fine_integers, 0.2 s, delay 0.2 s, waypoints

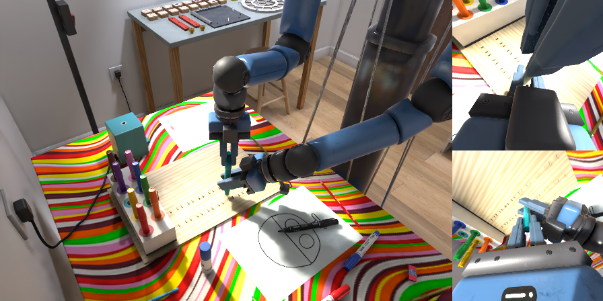R 446 -170 144, 9 6 -99, -68 74 -1, 14. L 451 -176 61, 33 -75 -57, -92 -39 -2, 19. Base. Camera 905 205 711, -57 -47 -67, -64 77 0
44576,-16996,14383,-11030,28247,411,1431,45118,-17608,6067,20050,-13421,10640,1889,0,0,0

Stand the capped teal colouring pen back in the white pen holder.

45011,-16892,14983,-11519,29641,1650,0,45054,-17387,5470,20183,-13205,10486,22,-25,19,2
